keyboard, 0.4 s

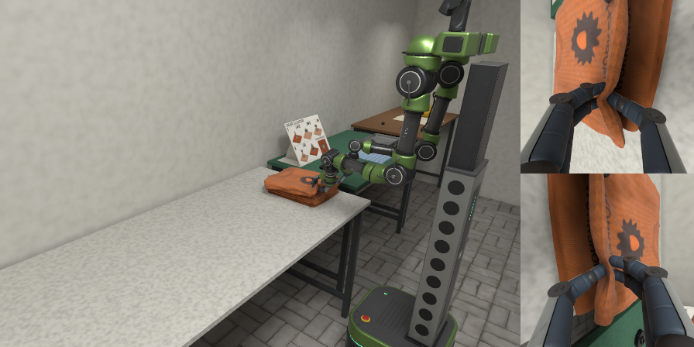R 408 774 1936, -72 68 15, -57 -70 43, 2, tips 0 -8 142, 12 10 145, -12 12 145. L 323 774 1825, -34 68 65, 57 69 -43, 0, tips 0 5 140, 12 -7 144, -12 -10 145. Base. Camera 1670, 1 36 93, 100 -3 0

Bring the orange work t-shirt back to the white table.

R> a2 r7 w1 i2 j3 x2 L> a1 r7 w1 i2 j3
